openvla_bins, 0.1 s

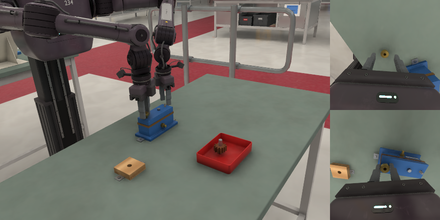R -74 13 1073, 6 91 42, 40 -41 82, 26. L 3 -45 1306, 7 91 42, 41 35 -84, 54. Base. Camera 552, -6 -91 -42

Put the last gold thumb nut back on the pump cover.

128 128 128 128 128 128 0 128 132 130 128 125 127 125 128 128 128
